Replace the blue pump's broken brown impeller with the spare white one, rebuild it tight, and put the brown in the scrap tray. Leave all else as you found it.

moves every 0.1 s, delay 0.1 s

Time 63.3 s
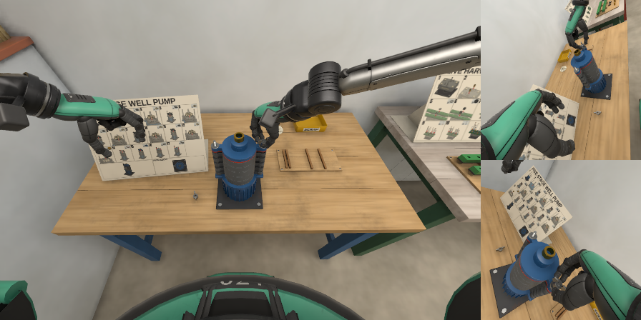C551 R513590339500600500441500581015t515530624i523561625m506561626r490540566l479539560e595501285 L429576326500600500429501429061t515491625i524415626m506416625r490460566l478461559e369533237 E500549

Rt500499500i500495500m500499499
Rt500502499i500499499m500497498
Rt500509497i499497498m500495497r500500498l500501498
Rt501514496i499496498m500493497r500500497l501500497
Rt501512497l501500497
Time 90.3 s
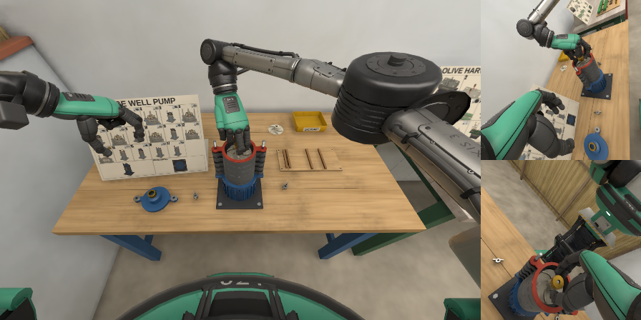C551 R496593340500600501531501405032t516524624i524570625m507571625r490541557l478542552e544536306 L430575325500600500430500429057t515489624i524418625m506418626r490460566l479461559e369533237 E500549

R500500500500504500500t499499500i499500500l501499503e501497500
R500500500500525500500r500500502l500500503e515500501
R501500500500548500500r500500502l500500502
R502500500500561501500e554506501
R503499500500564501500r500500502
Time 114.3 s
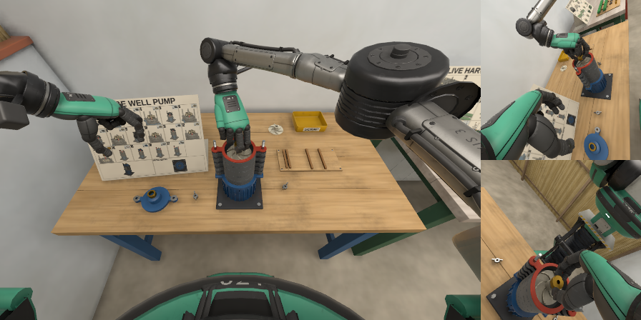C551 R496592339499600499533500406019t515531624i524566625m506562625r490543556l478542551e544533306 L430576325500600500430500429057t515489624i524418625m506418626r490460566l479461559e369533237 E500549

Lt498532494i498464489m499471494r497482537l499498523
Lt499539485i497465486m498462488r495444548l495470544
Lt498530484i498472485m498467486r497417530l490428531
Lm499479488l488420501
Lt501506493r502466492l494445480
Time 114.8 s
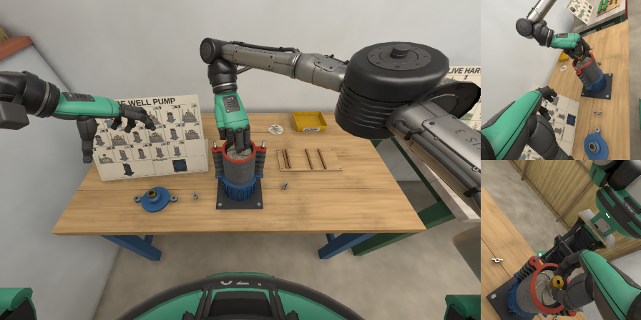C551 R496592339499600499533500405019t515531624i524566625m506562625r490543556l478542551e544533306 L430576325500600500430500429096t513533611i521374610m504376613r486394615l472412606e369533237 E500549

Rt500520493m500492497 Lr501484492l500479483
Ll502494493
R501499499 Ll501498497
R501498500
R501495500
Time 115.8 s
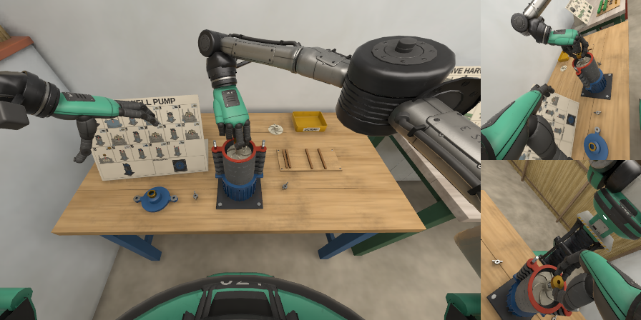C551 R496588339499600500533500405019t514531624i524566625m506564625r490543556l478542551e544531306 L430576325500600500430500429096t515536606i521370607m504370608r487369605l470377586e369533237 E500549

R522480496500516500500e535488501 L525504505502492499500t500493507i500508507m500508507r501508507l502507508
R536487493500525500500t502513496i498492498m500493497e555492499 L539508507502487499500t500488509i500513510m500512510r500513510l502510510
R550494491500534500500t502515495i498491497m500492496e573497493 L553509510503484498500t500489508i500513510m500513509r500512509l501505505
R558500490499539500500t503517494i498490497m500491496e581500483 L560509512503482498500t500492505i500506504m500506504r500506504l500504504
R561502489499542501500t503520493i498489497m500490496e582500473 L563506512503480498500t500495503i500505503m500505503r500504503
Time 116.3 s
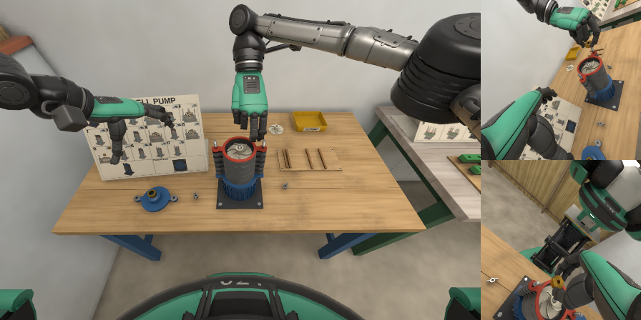C551 R509580337500600501501501400019t514531624i524566625m506564625r490543556l478542551e566526305 L444578329502600503443503418096t515526615i521382617m504381618r487381614l472386595e371532247 E500549

R559505488499543501500 L563504512502480499500t500498502i500502501m500499500
R553511488499543500500 L563501512502480500500t500503498i500505502m500502500
R545523490499543500500 L563501512501480500500i500501501m500501501
R535536493499542501500e547513459 L563500512501480500500t500499500e561499567
R527547495500542501500e537514461 L561501512501480500500t500494503i499500500m500501500e568498559
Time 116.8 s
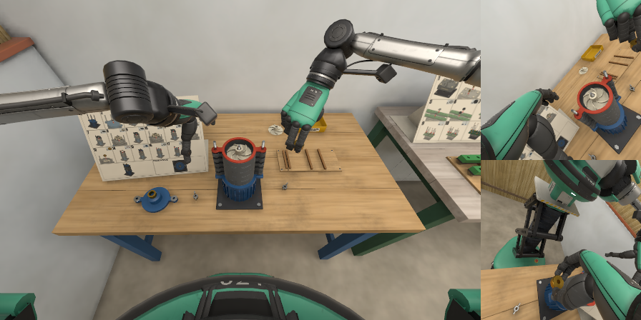C551 R536585332501600501433501426019t514531624i524566625m506563625r490543556l478542551e602530288 L475581335502600506474506404096t515524616i521388620m504385620r487385617l472388597e387532281 E500549

R522554495500542500500e530515463 L551506509501483501500t501500500i500499500m500501500e562500544
R519555495500542500500e525516464 L539510506501487500500t500499501i500500499
R518556495500542500500e520513467 L522512503501493500500t500495502i500504501m500502501
R518556495501542500500e516511470 L509512501t500501500i500500499m500500501
R518557495501541500500e512511475 L500509500t500499500i500499500m500499500
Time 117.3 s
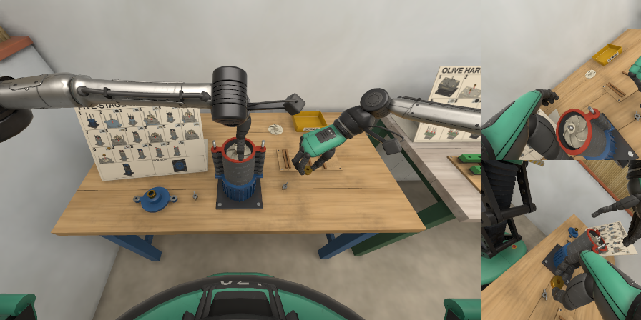C551 R548611329501600499400501491019t514531624i524566625m506563625r490543556l478542551e616537270 L499584339500600507500507400096t515520619i521388620m504386620r487385617l472388597e413532300 E500549

R517556496501540500500e508509482 Lt500502499m500499500
R515552497501534500500 Li500499500
R512547498502526500500
R508540499501516500500
R503534499501507500500
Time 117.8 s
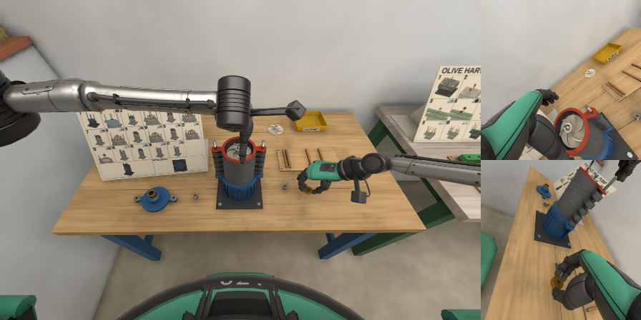C551 R556638327500600499415501552019t514531624i524566625m506563625r490543556l478542551e620541263 L499586340500600507500507400096t515520618i521386620m504386621r487385617l472388597e414533301 E500549

R500524500
R500516500
R500508501t503518494i498490497m500492497
Rt502513497i499492498m500494498
hold
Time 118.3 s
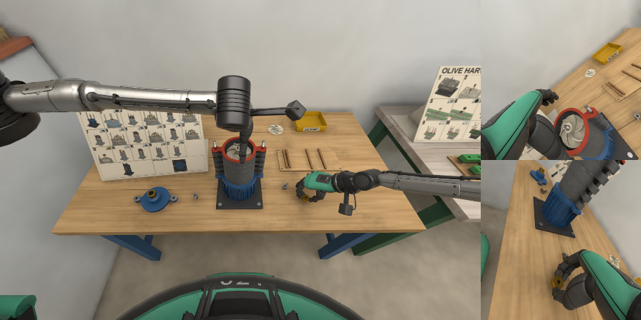C551 R557650327500600500418500557019t515531624i524566625m506563625r490543556l478542551e617546266 L499586340500600507500507400096t515520618i521386619m504386621r487385617l472388597e414533301 E500549

R500499500t502513496
hold
R500501500
R500504500
R500506500
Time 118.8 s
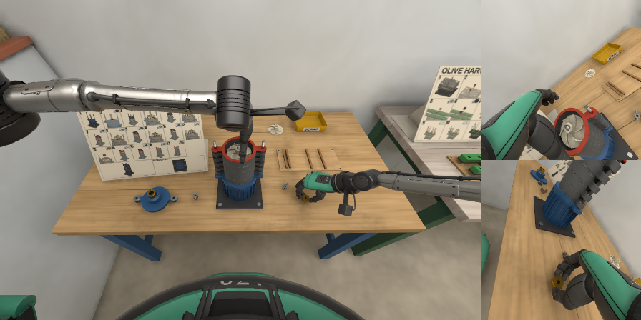C551 R557650327500600500418500557019t515531624i524566625m506563625r490543556l478542551e617546266 L499586340500600507500507400096t515520618i521386619m504386621r487385617l472388597e414533301 E500549

R500506500
R500505500
R500505500
R500499499t502516495i498491497
Rm500494498
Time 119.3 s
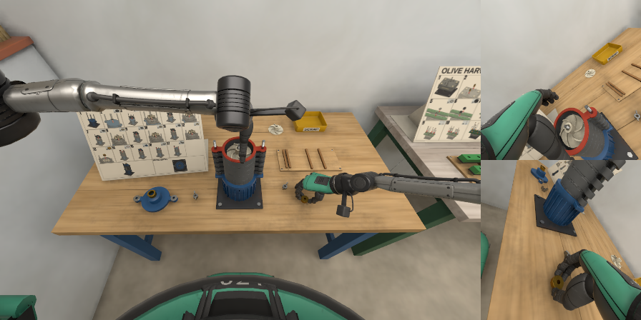C551 R557652327500600500418500557019t515530624i524566625m506563625r490543556l478542551e617547267 L499586340500600507500507400096t515520618i521386619m504386621r487385617l472388597e414533301 E500549

hold
hold
hold
hold
Rt501508498i499496499m500497499
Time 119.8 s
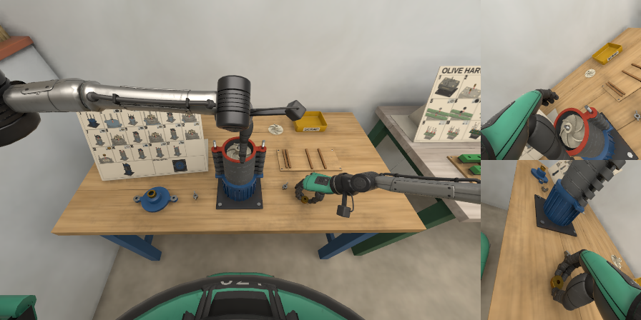C551 R557652327500600500418500557019t515530624i524566625m506563625r490543556l478542551e617547266 L499586340500600507500507400096t515520618i521386619m504386621r487385617l472388597e414533301 E500549

Rt501500500i500499500m500499500
Rt500499500i500501500m500501500
Rt500498500i500501500m500502500
R501500500t500498500i500502500m500503500
Rt500498500i500503500m500503500
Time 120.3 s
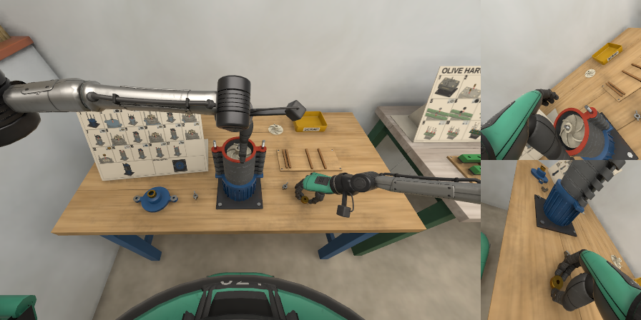C551 R557652327500600500418500557023t515528624i524568625m506565625r490543556l478542551e617547266 L499586340500600507500507400096t515520618i521386619m504386621r487385617l472388597e414533301 E500549

Rt500494500i500506500m500507500r500498504l500499503
hold
Ri500502500r500498507l501498506
Ri500499500r500500504l500499504
Rt500499500r500500504l500500503
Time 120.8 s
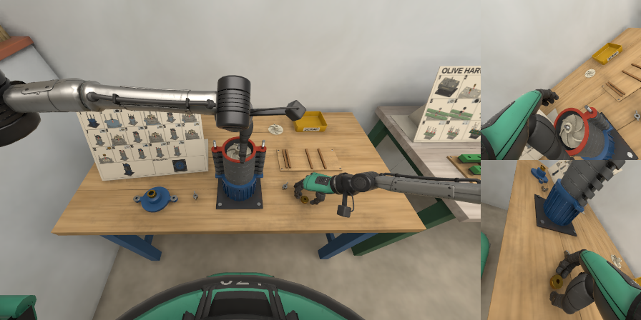C551 R557652327500600500418500557036t515522624i524573625m506572625r490541562l478540556e617547266 L499586340500600507500507400096t515520618i521386619m504386621r487385617l472388597e414533301 E500549

Rl500500502
Rr500500502
hold
Rr500499501l501500501
Rr500499501 L500502500
L500506500
Rl500500501 L500511500500499500500
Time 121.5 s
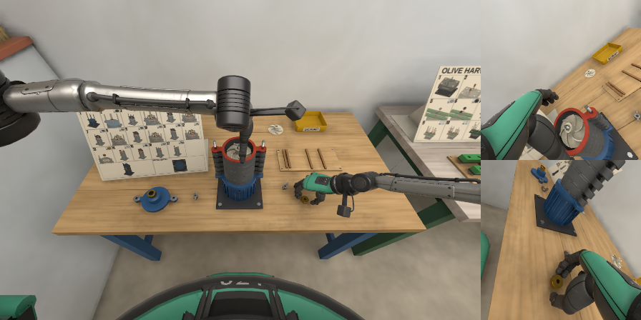C551 R557652327500600500418500557036t515522624i524572625m506572625r490540565l479539559e617547266 L499587340500600507500507400096t515520618i521386619m504386621r487385617l472388597e414533301 E500549

L500516500
L500519499
L500520499
L500518499
L500513500
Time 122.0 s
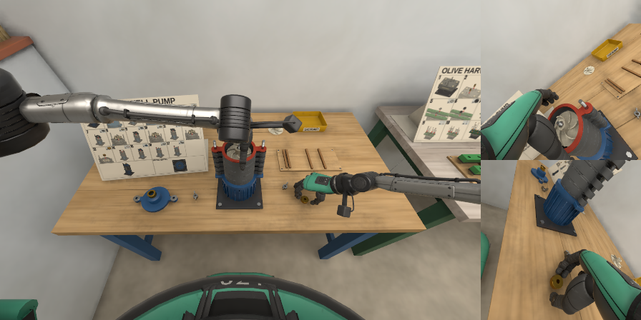C551 R557652327500600500418500557036t515522624i524572625m506572625r490540566l479539560e617547266 L499596339500600507501507400096t515520618i521386619m504386621r487385617l472388597e415539301 E500549

L500508500
hold
hold
hold
Lt500495503i500504503m500505503r500506503l500504503
hold
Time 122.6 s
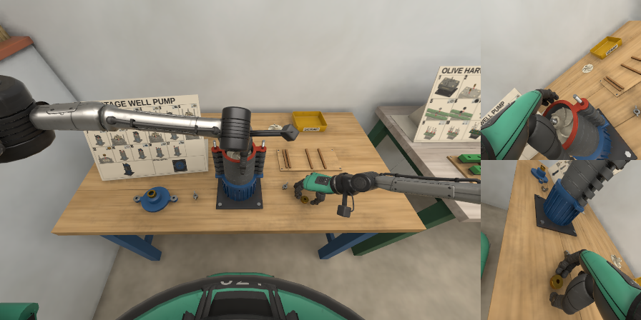C551 R557652327500600500418500557036t515522624i524572625m506572625r490540566l479539560e617547266 L499599340500600507501507400096t515520618i521386619m504386621r487385617l472388597e415540301 E500549

Lt500495503i500506503m500505503r500506503l500504503
Lt500496502i500508503m500505502r500505502l500505504
Lt500496502m500505502l500506504
Lt500495502m500505501r500504501
Lt500495502i500498499m500499500r500506500
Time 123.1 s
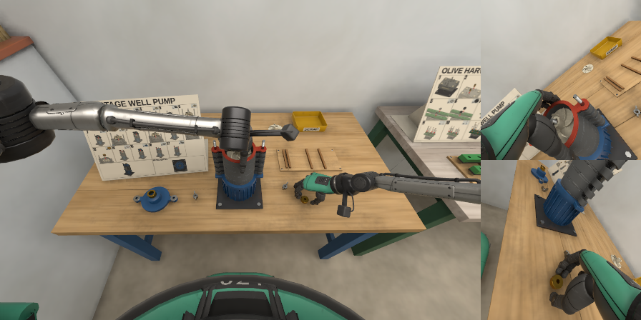C551 R557652327500600500418500557036t515522624i524572625m506572625r490540566l479539560e617547266 L499598340500600507501507400096t515514622i521394624m504393625r488394621l472396602e415540301 E500549

Lt500496501l501503501
Lt500496501r500505500l501504502
Lt500496501i500498499m500501500r500500501l500499500
Lt500477504i500510503m500507501
Lt501455502i499521505m500514502r500504501
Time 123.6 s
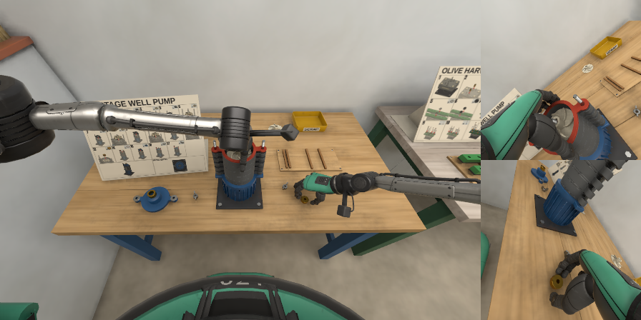C551 R557652327500600500418500557036t515522624i524572625m506572625r490540566l479539560e617547266 L499599340500600507500507400096t515509624i521392623m504392625r487396621l472400605e415540301 E500549

Lt503439495i499531504m500519501r501510502
Lm500520501r501511502
Lt502445494i499531504m500521501r501512502
Lt500446493m500522501r501512502
hold
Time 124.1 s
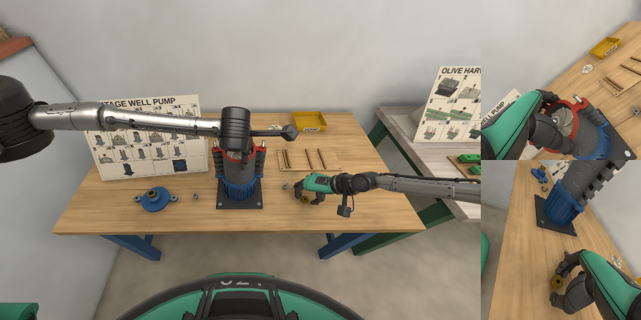C551 R557652327500600500418500557036t515522624i524572625m506572625r490540566l479539560e617547267 L499598339500600507500507400091t517499626i522395624m504393625r487396621l472400604e415540301 E500549

hold
L499499501
L499498501500499499500
L499496501500499498500t499446493m501522501r502512502
L499494501
L500492501e498494500
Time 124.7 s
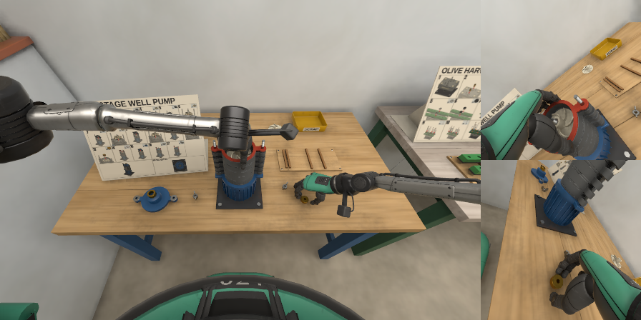C551 R557652327500600500418500557036t515522624i524572625m506572625r490540566l479539560e617547266 L499598339501600507501507400091t516500626i522395624m504393625r487396621l472400604e414540301 E500549

L500492501500500500500e501492501
L500493501e499496500
Lt499446493r502513502e499499500
hold
hold
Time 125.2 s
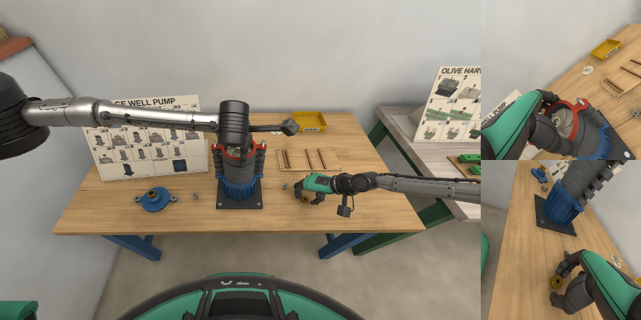C551 R557652327500600500418500557036t515522624i524572625m506572625r490540566l479539560e617547266 L499596340501600507501507400091t516500626i522395624m504393625r487396621l472399604e414538301 E500549

hold
L500497500
L500496500501500500500
L500494500
L500493500t498446493i497529503
L500493500
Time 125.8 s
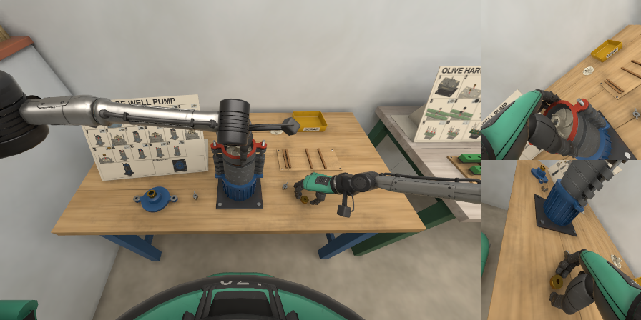C551 R557652327500600500418500557036t515522624i524572625m506572625r490540566l479539560e617547266 L499594339501600508501508400091t516500626i522395624m504393625r487396621l472399604e414538301 E500549

L500494500
L500494500
L500494500
L499494500
hold
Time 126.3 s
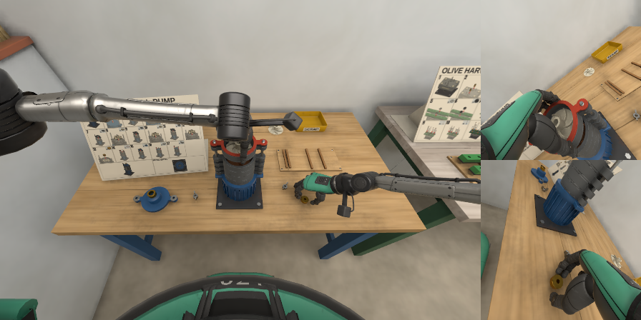C551 R557652327500600500418500557036t515522624i524572625m506572625r490540566l479539560e617547266 L499592340501600508501508400091t515501626i521396624m504393625r487396622l472399604e414537301 E500549

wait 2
Lt498450495i499526504m501520501
Lt497460498i499521504m501518501r502511502
L500499500t496468500i499517503m501515501r502510502
Lt496473501i498514503m501514501r502509502
Lt496476501i498513503m501512501r502508502
Lt496478501i498510502m501511501r502507501
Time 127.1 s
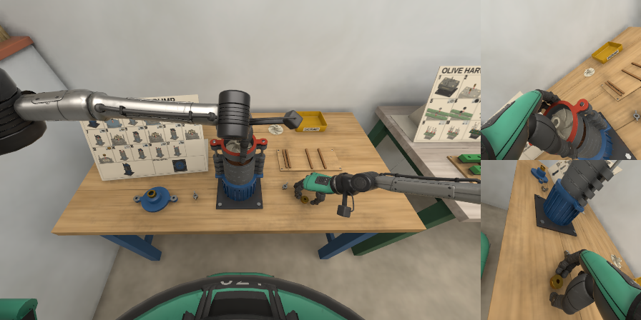C551 R557652327500600500418500557036t515522624i524572625m506572625r490540566l479539560e617547266 L499591340501600508501508400093t514503625i521396624m505394625r488397622l472399604e414536301 E500549

Lt497480502m501510501r502506501
Lt497481502i499509502
Lt497482502i499507502m500509501
L500498499t497482502m500508501
L500497499r501505501
L500494500501500501500
L500491500t498483502i499507502
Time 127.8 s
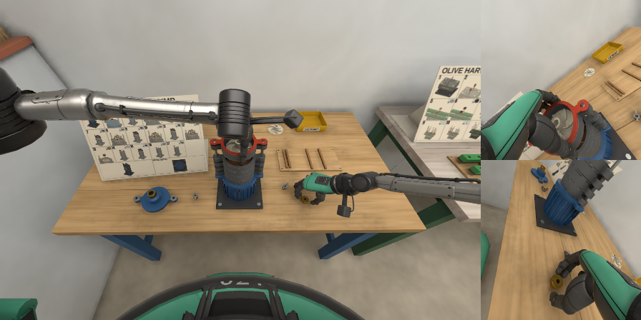C551 R557652327500600500418500557036t515522624i524572625m506572625r490540566l479539560e617547266 L499591340501600508501508400094t514503625i521396624m505394626r488397622l472399604e414536301 E500549

R499496499 L500488500501501501500
R499490499 L499486500
R500480500 L499485500t499484502
R500471500 L499483500e500490500
R499461501500501500500 L497479500e498487499
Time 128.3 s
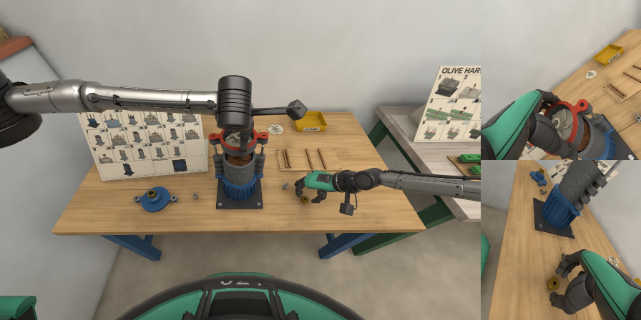C551 R557647327500600500418500557036t515522624i524572625m506572625r490540566l479539560e618545265 L499585340500600509500509400094t514504625i521396624m505394626r488397622l472399604e414534301 E500549

R497453501500502500500t500502500i500498500m500498500 L491476499
R494445502500504500500t500505499m500497499l500500499e509482481 L479479498
R492441502500506500500t500501500m500499500l500499500e507483483 L467486497
R490438504499508500500t500506499i500497499m500497499l500500499 L457494497
R489438504499509500500t500499500i500501500m500500501l500500501 L451500496
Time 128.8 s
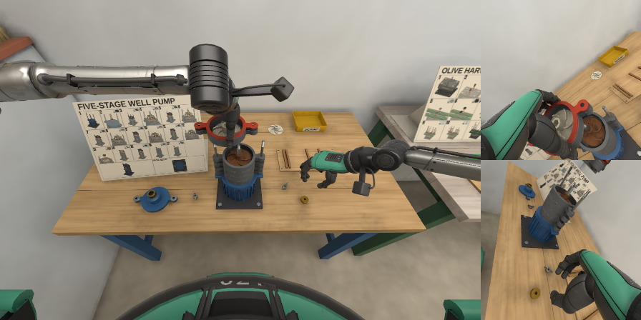C551 R555621328500600501422500563031t515524624i524570625m506570625r490540566l479539559e623537256 L489576339500600509500509400094t514504625i521396624m505394626r488397622l472399604e406529297 E500549

R489436505499509500500i500501500 L449501497
R488437505500509500500t500497501 L449501496t500484502m499508501
R485441505500509500500m500501500 L449501496e461501457
R480447506500509500500 L449501496e466500455
R468461507499509500500 L448501496e470501452
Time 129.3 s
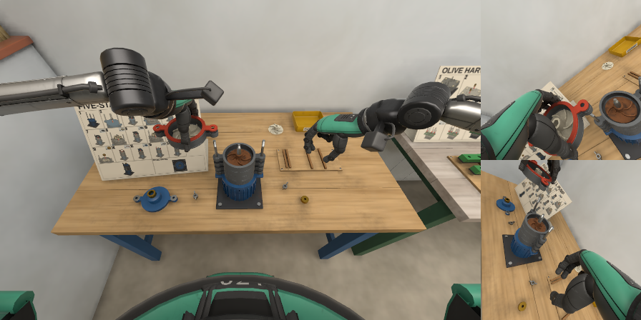C551 R547587331500600501435500576032t515523624i524570625m506570626r490540566l478539560e623531254 L461576337500600509500509400094t514504625i520396624m504395626r488397622l472399604e381531274 E500549

R455477509499509500500 L448501496i500506502r500505501
R444490510500508500500 L449499497
R438497511500509500500e468486557 L449498497
R436500511500509500500e459486557 L451496496
R436500511501509501500e452488554 L455495496
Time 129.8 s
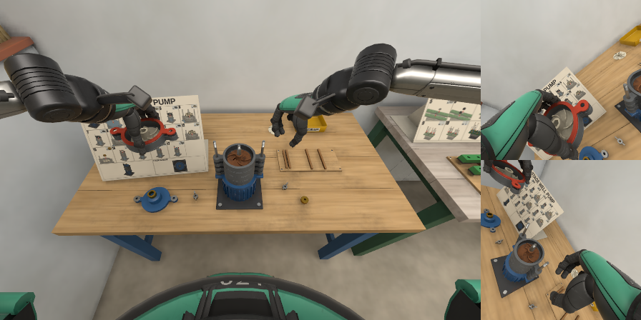C551 R520581336501600499447501585032t515523624i524570625m506571626r490540566l478539560e610524279 L435577335500600509500509400094t515504625i521396624m504395626r487397622l472399604e371532249 E500549

R441503509501509501500e452492546 L465497497
R448505508501508500500 L477497498
R463513506500506500500 L489498499
R477520504
R491520502
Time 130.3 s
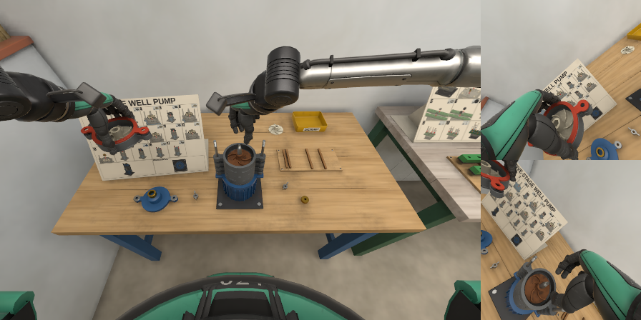C551 R498585339501600499457501590032t515523624i524570625m506571626r490540566l478539560e592522295 L424575334500600509500509400094t515504625i521396624m504395626r487397622l472399604e370533239 E500549

R498515500
R501508500
hold
hold
hold
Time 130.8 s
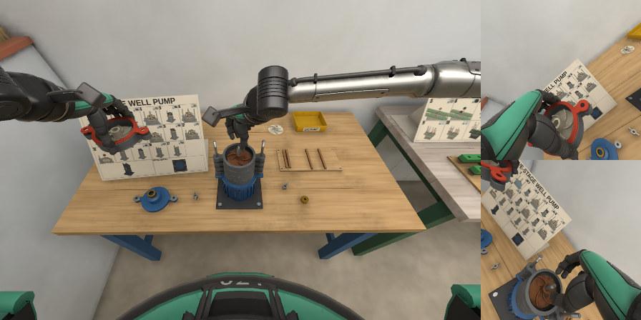C551 R496590340501600500457500590032t515523624i524570625m506571626r490540566l478539560e589526297 L424575334500600509500509400094t515504625i521396624m504395626r487397622l472399604e369533239 E500549

R501504498
R501509497
R501515497
R501518498501501501500e499507501
R501520499
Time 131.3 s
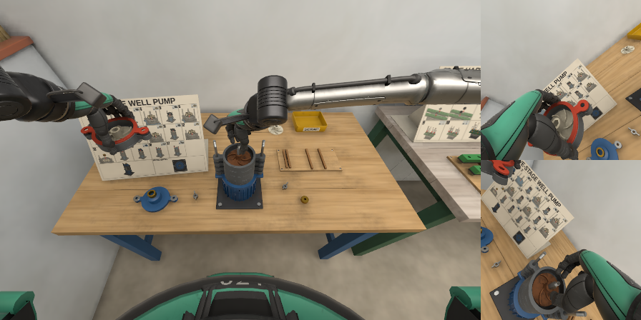C551 R496596339500600500458500591032t515523624i524570625m506571626r490540566l478539560e589528297 L424575334500600509500509400094t515504625i521396624m504395626r487397622l472399604e369533239 E500549

R500519499
R500516500
R500512500
R500506500
hold
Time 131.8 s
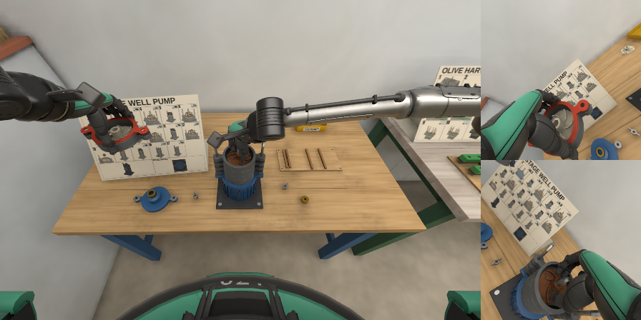C551 R496603339500600500458500591032t515523624i524570625m506571626r490540566l478539560e588531297 L424575334500600509500509400094t515504625i521396624m504395626r487397622l472399604e369533239 E500549

hold
Rt500503500i500498500m500497500
Rt500505500i500496500m500494500
Rt500505500 Li500505501m501508501
Rt500505500i500496500m500494500
Rt500505500i500496500m500494500
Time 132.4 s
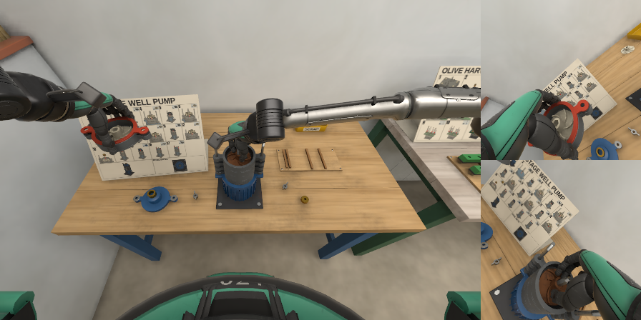C551 R496603339500600500458499591024t515527624i524567625m506566626r490540566l478539560e588532298 L424575334500600509500509400094t515504625i521396624m504395626r487397622l472399604e369533239 E500549

Rt500504500i500496500m500494500
Rt500504500i500496500m500499499
Rt499500500i500496500
Ri500496500
Rt500504499i500499500m500497499l501500499
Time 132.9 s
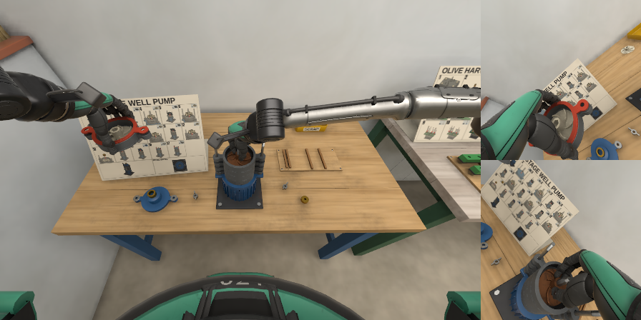C551 R496603339500600500458499591016t515531625i524562625m506563626r490540566l478539560e588532297 L424575334500600509500509400094t515504625i521396624m504395626r487397622l472399604e369533239 E500549

Rt501510497i499498499m500494498r500500498l501500498
Rt501512496i499496498m500493498r500500497l501500497
Rt501511497
Rr500500497l501500497
Ri499495499r500500497
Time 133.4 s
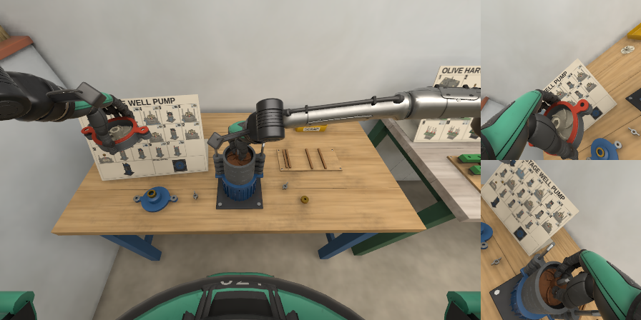C551 R496603339500600500458499591014t515533624i524562625m506561625r491540563l479539557e588532298 L424575334500600509500509400094t515504625i521396624m504395626r487397622l472399604e369533239 E500549

Rl500500498
Rr499500497l500500498
Rt501511497i499495498l500500498
R500497499r500501497l500501498
R500494499m499494497r500501498l500501498
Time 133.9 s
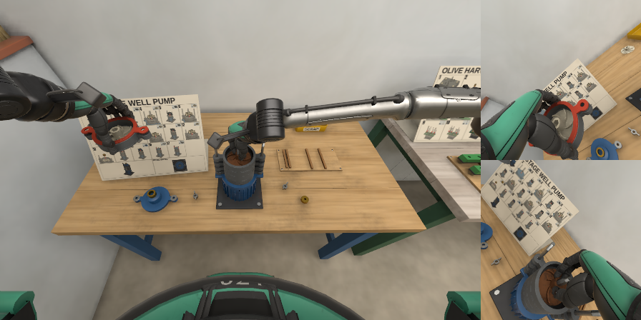C551 R496603339500600500458499591013t515533624i524561625m506561625r490540559l479539554e588532297 L424575334500600509500509400094t515504625i521396624m504395626r487397622l472399604e369533239 E500549

R500488499t500512496i499494498m499493497
R500484500r500501499l500501499
R500481500l500501499
R500481500r500501499e500489499
R500480500t501512496r499501499l500501499e502486498
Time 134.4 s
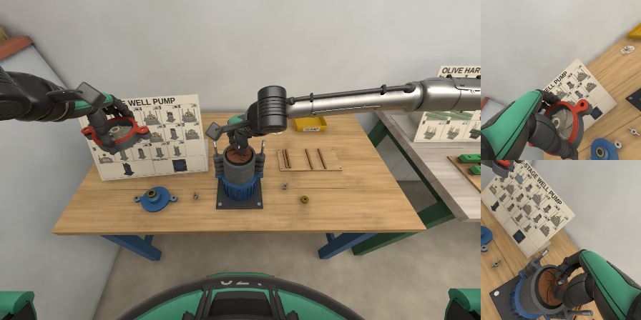C551 R496596339500600501458499591013t514534624i524561625m506561625r490541557l478541552e589529297 L424575334500600509500509400094t515504625i521396624m504395626r487397622l472399604e369533239 E500549

R500480500r499502499
R500480499t501513496
R500480499i498493498m500493497
R502476499
R506473498499499500500
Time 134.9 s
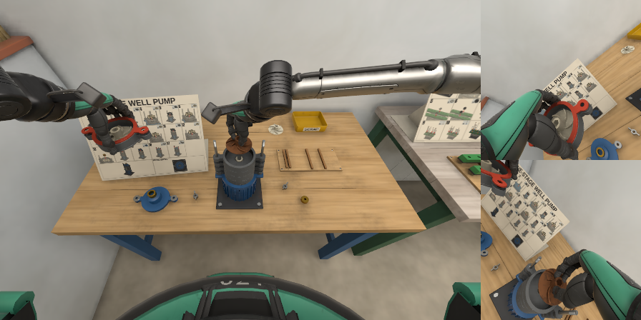C551 R496586339500600501458499591013t514534624i524562625m506561625r490543556l478542551e590524296 L424575334500600509500509400094t515504625i521396624m504395626r487397622l472399604e369533239 E500549

R518476494499498500500
R532481490500498500500
R548490485500497500500e542499465
R559497481500496500500e549505453
R564502480500495500500e550510443
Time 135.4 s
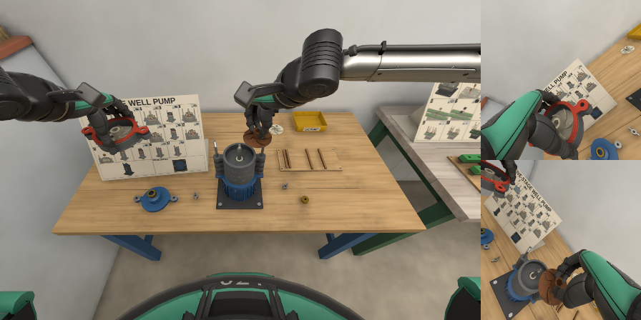C551 R511577334500600500454499589013t514534624i523562625m506561625r490543556l478542551e602521287 L424575334500600509500509400094t515504625i521396624m504395626r487397622l472399604e370532239 E500549

R564504479499495500500
R560507480499495499500
R553512481499496499500 Lt499484502m500508501r502505501
R537526484500496499500
R520541486500496500500
